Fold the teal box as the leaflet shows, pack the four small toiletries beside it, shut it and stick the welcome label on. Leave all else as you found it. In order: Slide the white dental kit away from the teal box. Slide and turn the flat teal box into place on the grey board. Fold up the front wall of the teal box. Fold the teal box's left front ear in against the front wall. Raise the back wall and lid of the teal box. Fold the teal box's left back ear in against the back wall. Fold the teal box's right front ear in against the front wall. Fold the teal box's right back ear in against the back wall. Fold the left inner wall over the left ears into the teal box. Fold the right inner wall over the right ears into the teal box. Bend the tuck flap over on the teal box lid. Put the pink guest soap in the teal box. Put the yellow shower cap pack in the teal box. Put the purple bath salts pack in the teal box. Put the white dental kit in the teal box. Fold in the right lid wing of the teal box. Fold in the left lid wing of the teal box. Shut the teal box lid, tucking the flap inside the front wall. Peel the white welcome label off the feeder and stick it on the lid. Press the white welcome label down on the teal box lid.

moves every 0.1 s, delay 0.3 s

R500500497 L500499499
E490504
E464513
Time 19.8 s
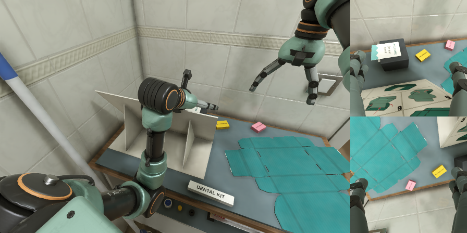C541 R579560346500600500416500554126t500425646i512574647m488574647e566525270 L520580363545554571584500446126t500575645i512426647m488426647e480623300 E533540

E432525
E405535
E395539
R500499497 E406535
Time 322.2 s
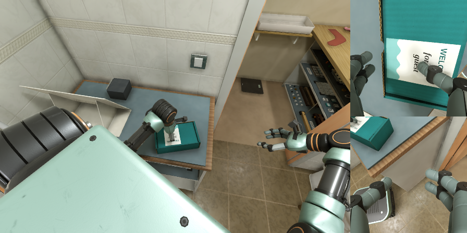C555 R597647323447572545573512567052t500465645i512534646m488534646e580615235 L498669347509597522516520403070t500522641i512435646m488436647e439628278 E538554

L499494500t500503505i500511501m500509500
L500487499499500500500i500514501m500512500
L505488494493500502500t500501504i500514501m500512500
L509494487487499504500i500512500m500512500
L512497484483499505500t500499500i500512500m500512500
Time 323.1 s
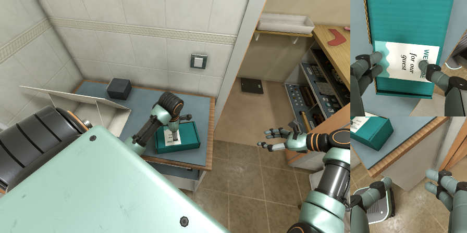C555 R597647323447572545573512567052t500465645i512534646m488534646e580615234 L502666341503600502516502401055t500524646i512453647m488452646e448629282 E538554

L498510499i500512500m500512500
L499512499i500512500m500512500
L500511499t500497499i500502499m500502499
L500506499t500487496i500508498m500507498
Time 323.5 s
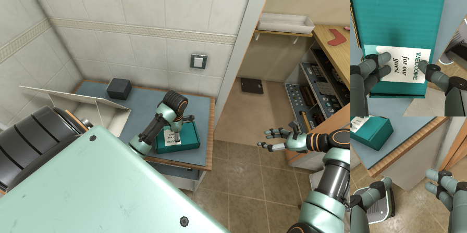C555 R597647323447572545573512567052t500465645i512534646m488534646e580615234 L503667339500600497516497401041t500524645i512467647m488466647e453630283 E538554

L500504499t500480492i500513496m500511496
L500494500t500478491i500517496m500515496
L497484499t500489495i500513497
L485485497t500517507i500495503m500496503
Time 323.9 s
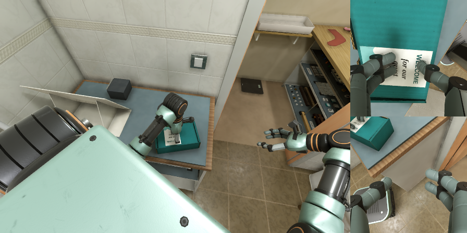C555 R597647324447572545573512567052t500465645i512534646m488534646e580615235 L503670340500600497516497401028t500518643i512473645m488474645e453630283 E538554

L474494494
L480504495
L491510498
L499512499
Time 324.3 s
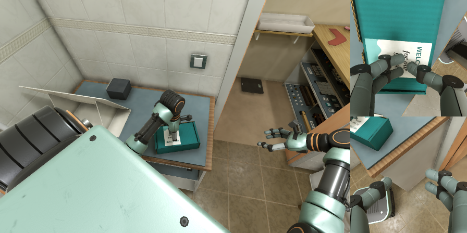C555 R597647323447572544573512567052t500465645i512534646m488534646e579615234 L499666339500600497516497401011t500511642i512483644m488483644e449629283 E538554

L501511499
L501506499
L500504500
L500495500t500502501
